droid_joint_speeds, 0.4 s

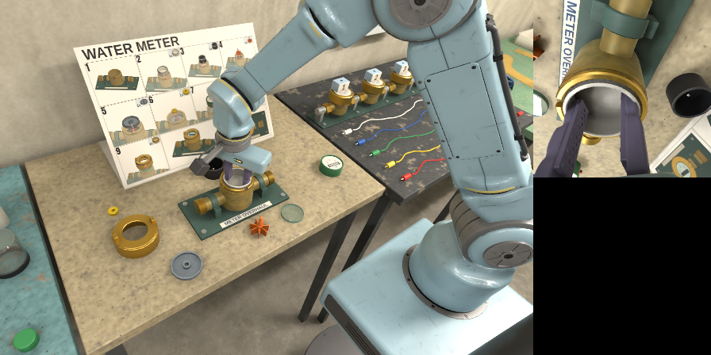R joints -46 33 -17 111 3 44 68, 459 261 79, 1 0 -100, 86 51 1, 32. Torso joints 531. Camera 27 544 579, 54 -48 -69, -58 -81 11

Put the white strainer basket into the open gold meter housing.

[0.01, 0.06, 0.02, 0.00, 0.04, -0.06, 0.00, 0.52, 0.000]
